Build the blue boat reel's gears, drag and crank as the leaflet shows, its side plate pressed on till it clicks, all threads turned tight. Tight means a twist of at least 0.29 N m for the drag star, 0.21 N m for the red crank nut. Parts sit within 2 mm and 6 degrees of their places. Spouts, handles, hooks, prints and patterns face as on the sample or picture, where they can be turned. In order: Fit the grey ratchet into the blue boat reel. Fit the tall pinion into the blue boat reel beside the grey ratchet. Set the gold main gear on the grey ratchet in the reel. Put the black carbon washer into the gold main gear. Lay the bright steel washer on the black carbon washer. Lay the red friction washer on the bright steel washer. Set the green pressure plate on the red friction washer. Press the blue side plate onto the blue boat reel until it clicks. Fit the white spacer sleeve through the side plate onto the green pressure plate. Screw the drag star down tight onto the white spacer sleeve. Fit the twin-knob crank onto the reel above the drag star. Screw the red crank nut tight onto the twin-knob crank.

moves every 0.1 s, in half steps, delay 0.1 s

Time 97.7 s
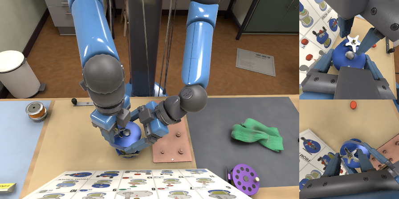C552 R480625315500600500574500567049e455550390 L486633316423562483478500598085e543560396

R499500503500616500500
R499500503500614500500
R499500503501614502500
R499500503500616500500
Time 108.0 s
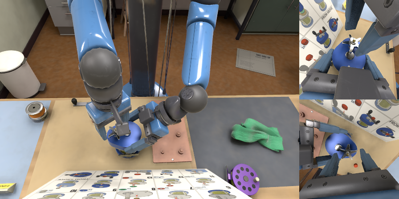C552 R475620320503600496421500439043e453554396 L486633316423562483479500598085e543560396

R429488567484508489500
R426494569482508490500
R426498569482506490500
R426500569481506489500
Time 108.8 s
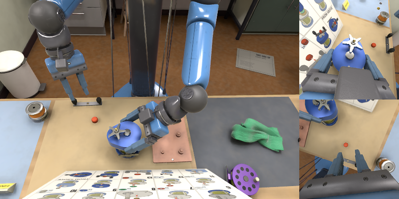C552 R445621348518594469415499448035e441564445 L486633316423562483479500598085e543560396

R445556552487504491500
R460570538488504493500
R478564521
R489548509
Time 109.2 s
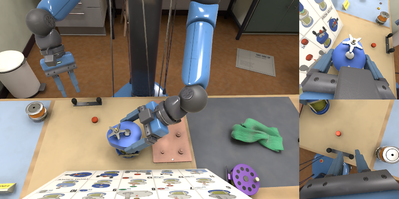C552 R436635356522590461413500450035e445563454 L486633316423562483479500598085e543560396

R496524500
R500508500
hold
hold
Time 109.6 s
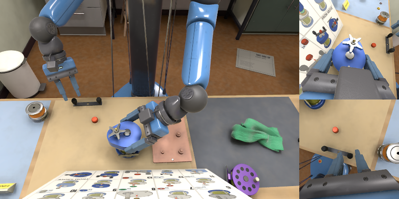C552 R436638357521590461413499450035e445563453 L486633316423562483479500598085e543560396

R500506500500502500500
R500518500
R498530501
R498538501
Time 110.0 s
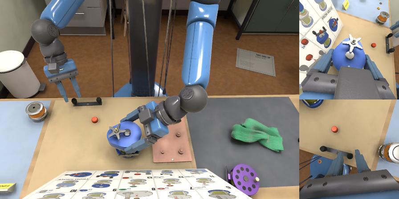C552 R435642357521590461413499451035e445563452 L486633316423562483479500598085e543560396

R500532500
R500522500
R500510500500502500500
hold
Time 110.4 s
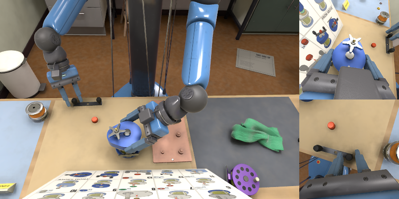C552 R435647357521590461412499452035e444564450 L486633316423562483479500598085e543560396

hold
R500500500500500500476
hold
hold
hold
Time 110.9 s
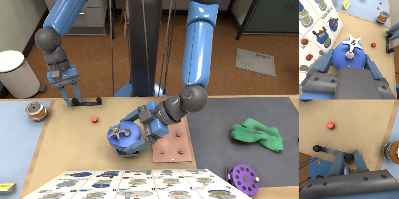C552 R435647356521590461412499452018e444564450 L486633316423562483479500598085e543560396

hold
hold
R501500502500500500493
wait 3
R500482500
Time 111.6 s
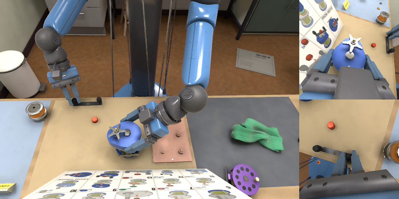C552 R435647357521590461412499452017e444564450 L486633316423562483479500598085e543560396

R501460497
R503432493
R509410487
R518402476
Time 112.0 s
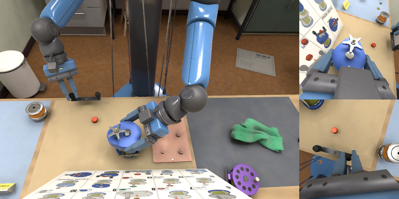C552 R436633355521590461412499452017e445563454 L486633316423562483479500598085e543560396

R529406464499498498500
R540422448
R550440434
R560460423502498499500
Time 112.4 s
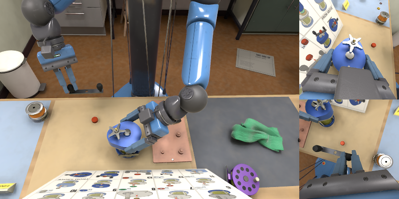C552 R446615342521590461413499451017e441564447 L486633316423562483479500598085e543560396

R565480420
R567492416499498498500
R567498416499496498500
R566500417
